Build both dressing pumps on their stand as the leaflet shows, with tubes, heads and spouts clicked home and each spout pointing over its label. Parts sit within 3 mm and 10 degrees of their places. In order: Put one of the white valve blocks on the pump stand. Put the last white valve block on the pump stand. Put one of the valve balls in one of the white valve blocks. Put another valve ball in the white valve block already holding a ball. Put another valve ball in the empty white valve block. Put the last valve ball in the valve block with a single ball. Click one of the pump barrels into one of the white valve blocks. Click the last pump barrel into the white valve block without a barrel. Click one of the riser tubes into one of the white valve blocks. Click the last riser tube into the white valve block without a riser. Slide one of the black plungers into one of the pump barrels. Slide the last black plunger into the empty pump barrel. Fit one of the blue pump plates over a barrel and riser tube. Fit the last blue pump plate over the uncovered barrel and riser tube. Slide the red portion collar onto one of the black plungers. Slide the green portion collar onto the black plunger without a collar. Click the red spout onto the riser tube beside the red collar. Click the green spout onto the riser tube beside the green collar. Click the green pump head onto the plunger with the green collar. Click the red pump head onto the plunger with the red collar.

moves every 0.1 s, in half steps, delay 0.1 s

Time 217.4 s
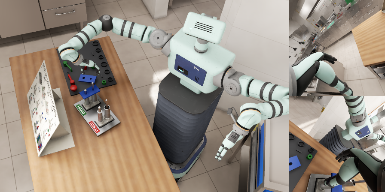C554 R446837534505600495599496514063t513502604i517577605m503577605e467791586 L601795397500600499563500578081t513510603i518411604m503410605e683767444

R488554551499430498500
R486556550498430496500
R483558550498430496500
R479562549499430498500
R476566548501432497500
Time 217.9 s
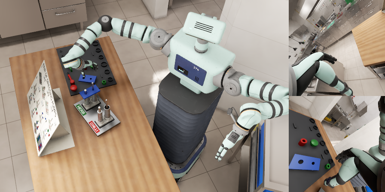C554 R443851547510599497574494567063t513502604i517577605m503577605e467790583 L601795397500600499563500578081t513510603i518411604m503410605e683767444

R475566547501434497500
R475566542501438497500
R481558531500454500500
R489544518500472500500
R495524509
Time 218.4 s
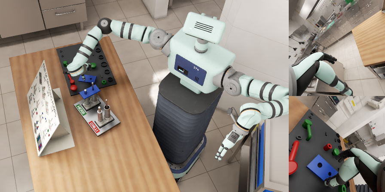C554 R436871558513599504524493597063t513502604i517577605m503577605e467794583 L601795397500600499563500578081t513510603i518411604m503410605e683767444

R499508503
hold
hold
hold
R503506501
R503516501
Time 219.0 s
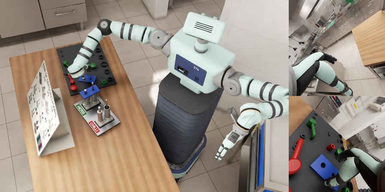C554 R435873559513599505521492597063t513502604i517577605m503577605e466796583 L601795397500600499563500578081t513510603i518411604m503410605e683767444

R502524499
R502530499
R501524502
R501512502
R501502502499498503500
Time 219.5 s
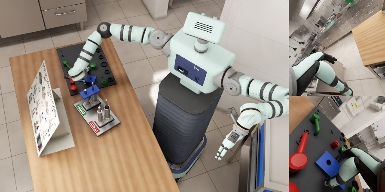C554 R435879559513599505521492597063t513502604i517577605m503577605e466800581 L601795397500600499563500578081t513510603i518411604m503410605e683767444

R503498501
R503496501500500500500
hold
hold
Rt500503500i500497500m500497500
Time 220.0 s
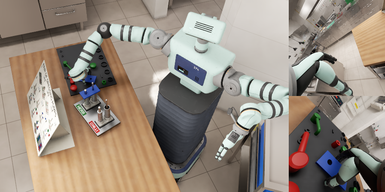C554 R435881559513599505521493598063t513502604i517577605m503577605e466801581 L601795397500600499563500578081t513510603i518411604m503410605e683767444

Rt500505500i500495500m500495500
Rt500505500
Rt500505500i500495500m500495500
Rt500505500i500495500m500495500
Rt500505500i500495500m500495500
Rt499500500i501500500m500495500
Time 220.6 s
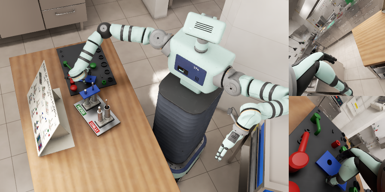C554 R435881559513599505521493598051t513507604i517571605m503571605e466801581 L601795397500600499563500578081t513510603i518411604m503410605e683767444

Rt500507500i500496500m500499500
Rt501516498i500491499m500497499
Rt501523497i500487499m501495499
R503494501m501493499
R506474499t501522497i500485498m500491499
R514452496500498500500i499485498
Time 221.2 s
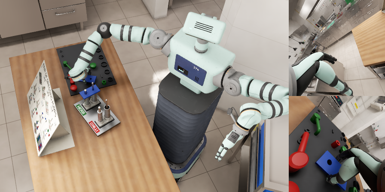C554 R435880559513599505521493598047t513510604i518569605m504570605e466800581 L601795397500600499563500578081t513510603i518411604m503410605e683767444

R536438488498492501500
R562432476499486503500
R575434466499482503500
R579438457499480503500
R577440452498478501500
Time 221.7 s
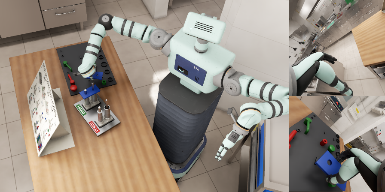C554 R449863552509599505509494599047t513509605i517568605m503569605e468790587 L601795397500600499563500578081t513510603i518411604m503410605e683767444

R573442447498478501500
R569442440498476501500
R564442433498474501500e492472449
R556444426498474501500e493462431
R548444421498474501500e497456420
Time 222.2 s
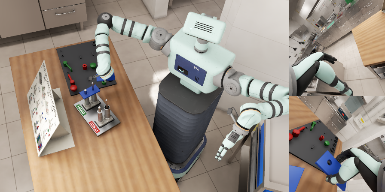C554 R467848536506600505487496599047t513509605i517568605m503569605e467783580 L601795397500600499563500578081t513510603i518411604m503410605e682767444

R536446415498472501500e501456416
R524448412496472502500e508454417
R511450409496472502500e515456416
R502454407496474502500e519464417
R492460405495474502500
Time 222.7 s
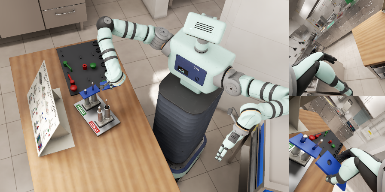C554 R474835511503600504461497592047t513509605i517568605m503569605e469771558 L601795397500600499563500578081t513510603i518411604m503410605e682767444

R483466405495474502500
R474474404496476502500
R468486411496478502500
R474506437496484502500
R482520466496490502500
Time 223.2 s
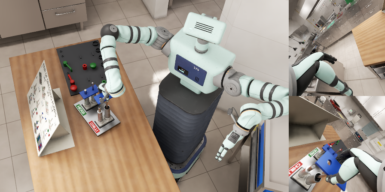C554 R468828486501600502442499582047t513509605i517568605m503569605e475765538 L601795397500600499563500578081t513510603i518411604m503410605e683767444

R491518489
R496506500
R499500503
hold
hold
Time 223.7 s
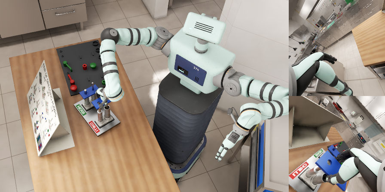C554 R466832482500600501440499580047t513509605i517568605m503569605e476768534 L601795397500600499563500578081t513510603i518411604m503410605e683767444

hold
hold
R500498504
R499498507
hold
hold
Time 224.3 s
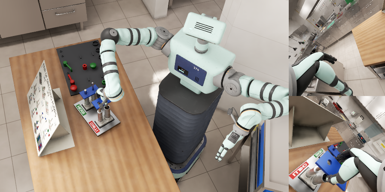C554 R466832483500600501440499580047t513509605i517568605m503569605e475768534 L601795397500600499563500578081t513510603i518411604m503410605e683767444

R499498503
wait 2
R500500504499500498500
R499504507499498498500
R499508507
R500510504
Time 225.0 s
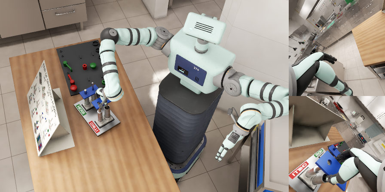C554 R466833483501600501439500580047t513509605i517568605m503569605e475769535 L601795397500600499563500578081t513510603i518411604m503410605e683767444

R501516502
R501522502
R502526504
R502526504
R500524504
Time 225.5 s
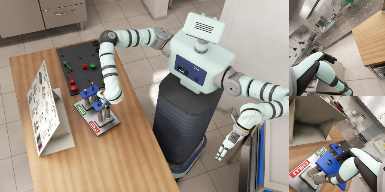C554 R466839483501600501439500580047t513509605i517568605m503569605e474772534 L601795397500600499563500578081t513510603i518411604m503410605e683767444

R500522504
R502528504
R502534504e494534496
R501530502
R501524502
